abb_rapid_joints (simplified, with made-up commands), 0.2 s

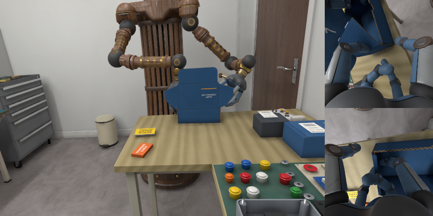R joints 5 63 -87 80 62 -90 38, 628 146 47, 0 -4 -100, 80 60 -2, 32, tips 0 -80 179, 17 0 178, 0 -28 107, -19 1 179. L joints 97 44 -90 105 79 -74 14, 607 403 83, 39 -57 -72, -92 -30 -26, 30, tips 0 75 179, 47 -5 177, 0 25 114, -23 0 179. Torso joints 383. Base. Camera 1779 181 440, -95 -11 -31, -9 99 -8
T_ROB_R: MoveAbsJ [5.0,63.3,-87.0,80.4,62.4,-90.4,38.0], v10, fine, tool0;
T_ROB_R: g_MoveTo 32.3;
T_ROB_R: Set_thumb [0.0,-79.5,179.0];
T_ROB_R: Set_index [17.4,-0.5,178.4];
T_ROB_R: Set_middle [0.5,-27.6,106.8];
T_ROB_R: Set_ring [-19.4,1.3,179.0];
T_ROB_L: MoveAbsJ [97.3,43.8,-89.6,105.3,79.2,-74.0,13.9], v10, fine, tool0;
T_ROB_L: g_MoveTo 29.6;
T_ROB_L: Set_thumb [0.0,74.6,178.7];
T_ROB_L: Set_index [47.0,-4.6,177.4];
T_ROB_L: Set_middle [-0.1,25.4,113.5];
T_ROB_L: Set_ring [-22.5,-0.1,179.0];
Set_torso [383.3];
Set_base [0.0,0.0,0.0];

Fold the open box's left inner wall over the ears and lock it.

T_ROB_R: MoveAbsJ [5.1,62.7,-87.5,80.3,61.8,-89.6,38.0], v30, fine, tool0;
T_ROB_R: g_MoveTo 35.6;
T_ROB_R: Set_thumb [0.0,-79.9,179.5];
T_ROB_R: Set_index [16.7,-1.0,178.1];
T_ROB_R: Set_middle [0.7,-23.4,120.9];
T_ROB_R: Set_ring [-14.7,5.9,176.8];
T_ROB_L: MoveAbsJ [94.5,44.5,-90.0,108.5,74.4,-74.0,20.4], v150, fine, tool0;
T_ROB_L: Set_thumb [0.0,75.1,178.9];
T_ROB_L: Set_index [57.0,6.4,180.5];
T_ROB_L: Set_middle [-0.1,25.8,114.1];
T_ROB_L: Set_ring [-22.2,-0.1,178.8];
